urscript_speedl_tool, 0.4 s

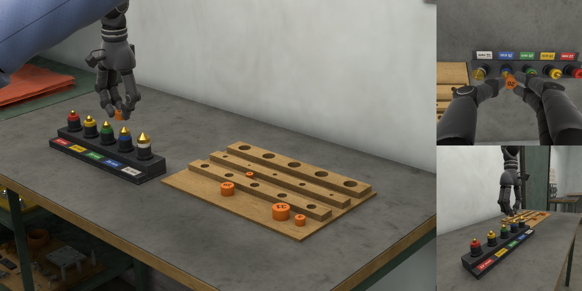R -263 605 1660, -3 100 3, -68 -4 73, 15, tips 0 -19 176, 15 18 178, -15 18 178. Camera 751, -2 39 92, 100 4 0

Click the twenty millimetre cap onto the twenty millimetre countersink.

speedl(in_tool([0.009, 0.124, 0.011, 0.00, 0.01, -0.08]), a=5)
rq_move(255)
set_thumb([0.000, 0.000, 0.000])
set_index([0.000, 0.000, 0.000])
set_middle([0.000, 0.000, 0.000])
